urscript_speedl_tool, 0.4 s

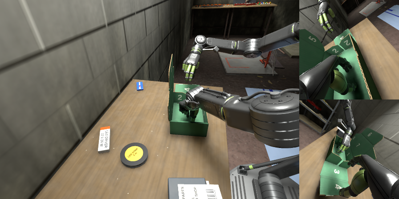R 207 451 858, -18 95 -24, -45 -30 -84, 79, tips 15 -1 124, 24 91 125, 6 95 125, -10 40 66, -21 39 60. L 163 538 610, -1 100 1, 1 1 -100, 43, tips 14 -17 125, 24 -77 126, 6 -72 126, -10 -40 66, -21 -39 60. Base. Camera 1356, -4 56 83, 100 6 0

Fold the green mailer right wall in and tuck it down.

speedl(in_tool([-0.033, -0.075, 0.096, -0.22, 0.09, -0.28]), a=5) # right
rq_move(133) # right
set_thumb([0.000, 0.039, 0.000]) # right
set_index([0.000, -0.035, 0.001]) # right
set_middle([0.000, -0.044, 0.000]) # right
set_ring([0.000, 0.000, 0.000]) # right
set_little([0.000, 0.000, 0.000]) # right
speedl(in_tool([0.000, -0.002, 0.001, 0.00, 0.00, 0.00]), a=5) # left
rq_move(205) # left
set_thumb([0.002, -0.010, -0.002]) # left
set_index([-0.001, 0.012, -0.004]) # left
set_middle([0.000, 0.000, 0.000]) # left
set_ring([0.000, 0.000, 0.000]) # left
set_little([0.000, 0.000, 0.000]) # left
set_base([0.000, 0.000, 0.000])
